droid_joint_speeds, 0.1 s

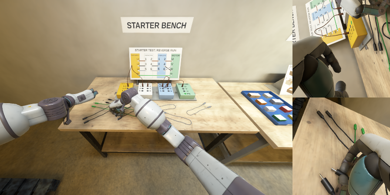R joints 56 4 -47 89 44 -76 -14, 648 224 -2, -5 3 -100, 38 92 1, 0, tips 24 44 132, 28 70 134, 9 55 79. L joints 80 82 -83 124 -6 -32 18, 694 411 178, 79 45 -42, -51 86 -4, 11, tips 24 -36 133, 26 -81 135, 9 -55 93. Torso joints 507. Base. Head 0 43. Camera 180 0 622, 73 0 -68, 0 -100 0

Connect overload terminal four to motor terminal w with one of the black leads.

[0.08, -0.01, 0.03, 0.12, 0.03, -0.15, 0.10, 1.00, 0.000, 0.000, 0.000, 0.000, 0.000, 0.000, 0.000, 0.000, 0.000, 0.00, 0.00, 0.00, 0.01, 0.00, -0.01, 0.00, 0.90, 0.000, 0.000, 0.000, 0.000, 0.000, 0.000, 0.000, 0.000, 0.000, 0.000, 0.000, 0.000, 0.00, 0.00, 0.00]
